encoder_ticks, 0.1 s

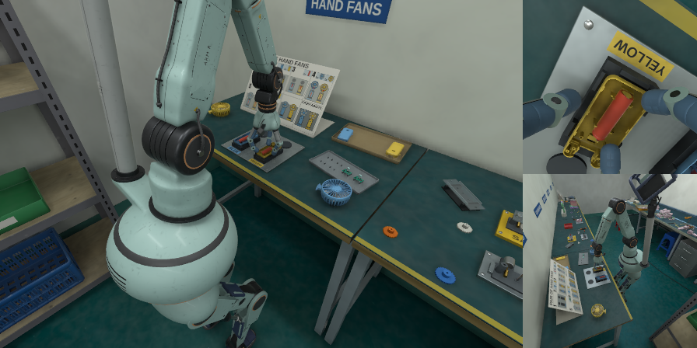R joints -10 12 132 -3 27 -78, 324 59 52, 0 0 -100, -1 100 0, 54, tips 0 -35 147, 31 19 145, -29 17 145. Torso joints 258. Base. Camera -263 -483 572, 56 54 -63, 70 -72 0
1937,2186,3553,2010,2355,1163,54,0,-35,147,31,19,145,-29,17,145,258,0,0,2048

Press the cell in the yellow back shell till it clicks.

1943,2168,3552,2012,2376,1154,125,0,-61,146,62,37,143,-63,37,142,258,0,0,2048
